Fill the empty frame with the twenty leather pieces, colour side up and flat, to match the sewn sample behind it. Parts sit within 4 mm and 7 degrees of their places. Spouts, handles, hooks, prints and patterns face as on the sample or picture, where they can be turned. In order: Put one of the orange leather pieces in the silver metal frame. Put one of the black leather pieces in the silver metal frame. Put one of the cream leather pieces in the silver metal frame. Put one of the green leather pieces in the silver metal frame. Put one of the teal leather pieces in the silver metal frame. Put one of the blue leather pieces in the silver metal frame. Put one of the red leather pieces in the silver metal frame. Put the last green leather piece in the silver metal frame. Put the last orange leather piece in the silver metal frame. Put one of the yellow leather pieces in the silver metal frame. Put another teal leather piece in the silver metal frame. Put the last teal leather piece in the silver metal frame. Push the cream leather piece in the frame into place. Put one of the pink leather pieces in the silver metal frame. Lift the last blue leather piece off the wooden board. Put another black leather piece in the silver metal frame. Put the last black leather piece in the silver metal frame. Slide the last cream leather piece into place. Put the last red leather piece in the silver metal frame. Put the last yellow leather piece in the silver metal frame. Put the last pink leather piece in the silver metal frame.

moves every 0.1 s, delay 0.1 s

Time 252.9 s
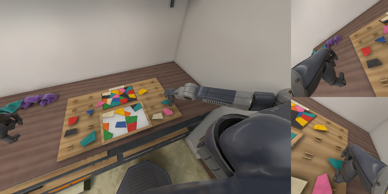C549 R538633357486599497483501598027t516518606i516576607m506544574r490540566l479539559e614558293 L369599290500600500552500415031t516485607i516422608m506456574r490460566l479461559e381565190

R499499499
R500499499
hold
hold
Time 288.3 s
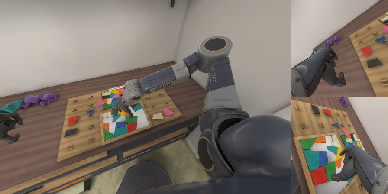C549 R471622325514599491417517553050t515502624i515591625m506544574r490541566l479539560e558538332 L369599289500600500552500415031t516485607i516422608m506456574r490460566l479461559e382565190

hold
R509495502500501500500t500504496i500493491 L508502508t500501501i500499501
R519490506501503501500t501510490i501489484 L515506517500501499500
R532486511502505502500t501511487i501492490e536497489 L524511528501501498500
R541484514502506502500t500507497i500497501m500500499r500500499l500501499e551512486 L531514537501501498500
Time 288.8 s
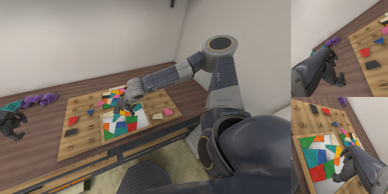C549 R475620327514599491418516555040t515508620i515582617m506544574r490541566l479539560e563537331 L372600293501600500552499414032t516485608i516421609m506456574r490460566l479461559e380566194

R549483517502508501500t499499497i500500497m499500500r500499500l501500500e560521480 L537516544501502499500
R553483520502510501500t500502497i500498498m499500500e559520473 L539518547501502498500
R555484521503511502500t500510494i501492496m500500498r500500498l500500498e558521465 L538519547501501498500
R556485521503512502500t500500496i500501498m501500500r499500500l500501500e553516459 L537520546502501498500
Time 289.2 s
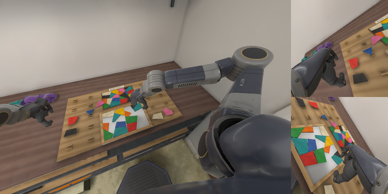C549 R494612334510599493425512565033t515514613i516579612m506543574r490540566l479539560e587543322 L386608312504600501549499413032t516485608i516421609m506456574r490460566l479461559e374568213

R557486522503514501500t500501501i500498499m501500500r500500499l500500499 L538521546502502498500
R559486522502515501500t500495499i499505499m500500502r500500501l500500501 L538521546502502497500e509511555
R560487522502516502500t500502500i500498499m500500499r500500499l500500499 L537523546502502497500e513511552
R562488523503518502500t500507499i501493498m500500497r500500497l500500498 L535524545501502498500e517512550
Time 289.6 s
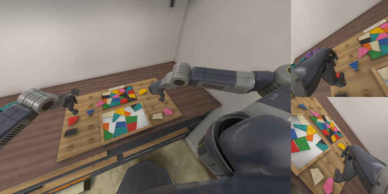C549 R519606344506600496440507579029t515517610i516577610m506543574r490540565l479539559e608547303 L402617333508600502547498412032t516485608i516421609m506456574r490460566l479461559e375572238

R563489523503519501500t500498499i500502499m500500501r500500501l500500501 L532524540501502498500e519513543
R563490521502520501500m500500502 L526523532502501498500e518512533
R559491518502519502500r500500502 L518521522
R552492515502517502500e506501475 L510516512
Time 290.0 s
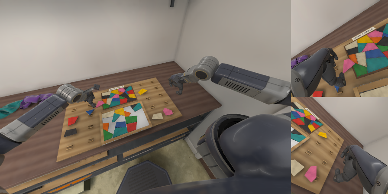C549 R549601356502600499468502595030t515516609i516578609m506543574r490540566l478539560e618548279 L417629352512599503545498411032t516485608i516421609m506456574r490460566l479461559e384579258

R540494510501513501500 L503509505
R527496506501509500500
R513498503500505500500 L499500499
hold
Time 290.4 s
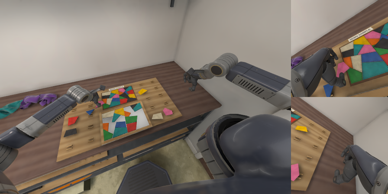C549 R564599360500600500484500599032t515514609i516579609m506544574r490540566l478539560e619548273 L419633355512599504545498411032t516485608i516421609m506456574r490460566l479461559e385580260

R499499499
hold
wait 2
L499499498
R498499498 L498499498
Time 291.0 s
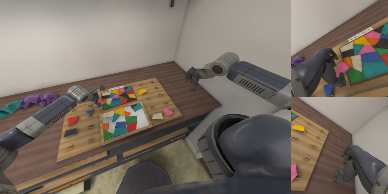C549 R565599361500600500486500599032t515514609i516579609m506544574r490540566l478539560e619548273 L419633355512599504545499411032t516485608i516421609m506456574r490460566l479461559e385580260

hold
hold
hold
L500505499501501499500
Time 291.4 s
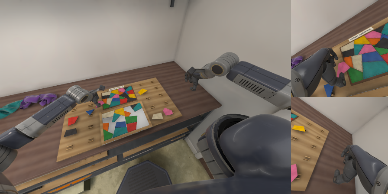C549 R565599361500600500486500599032t515514609i516579609m506544574r490540566l478539560e619548273 L419633355512599504545499411032t516485608i516421609m506456574r490460566l479461559e385580259

L500512499
L499514499
L499512499
L500509499
